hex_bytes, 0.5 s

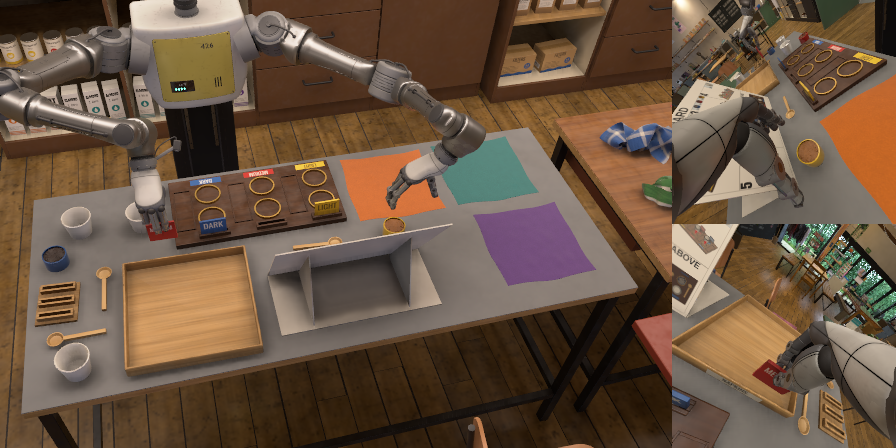R -394 1253 1123, 1 100 -5, 22 -5 -97, 1, tips 17 42 135, 26 59 135, 8 59 136, -11 47 60. L 246 1257 1253, 0 100 0, 97 0 25, 104, tips 9 10 133, 25 -112 135, 6 -113 135, -11 -113 131. Base. Camera 2231, 3 74 67, 100 -3 0

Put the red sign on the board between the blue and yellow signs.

D4D6597F07FD8007D5FFF800800800800800800800800800800800800800804802800800800000800800800800800800800800800800800800800800800
